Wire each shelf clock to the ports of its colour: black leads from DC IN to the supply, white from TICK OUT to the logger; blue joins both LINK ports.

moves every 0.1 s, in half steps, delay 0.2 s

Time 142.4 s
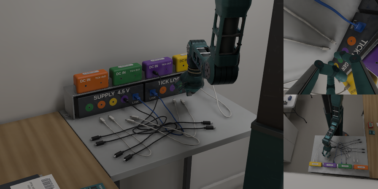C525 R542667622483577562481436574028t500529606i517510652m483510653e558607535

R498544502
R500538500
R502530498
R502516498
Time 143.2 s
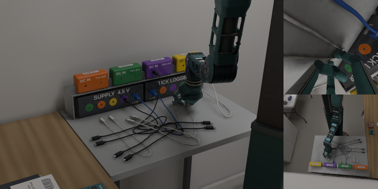C525 R541680622484577562481436574028t500529606i517510652m483510653e558607537

Ri484491493m517490493
Ri483490493m518490492
Ri481489489m517490489
Ri480489487
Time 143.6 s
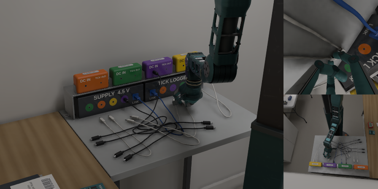C525 R541679623484577562481436574022t500529606i512507652m487507653e558607537

Ri480489486m516491490
hold
hold
Ri482490487m517490490
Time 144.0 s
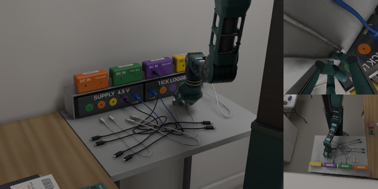C525 R541679623484576562481436574020t500529606i510506651m488507652e558607537

hold
hold
R503478490
R505452486500496500500
R504420498500484500500
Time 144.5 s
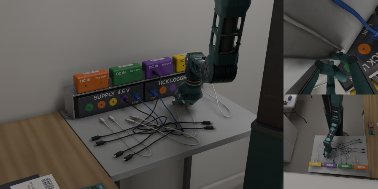C525 R541679623484577562481436574020t500529606i510506651m488507652e558607537

R499414516500472500500
R493458539500468500500
R486518555500468500500
R482542555500478500500
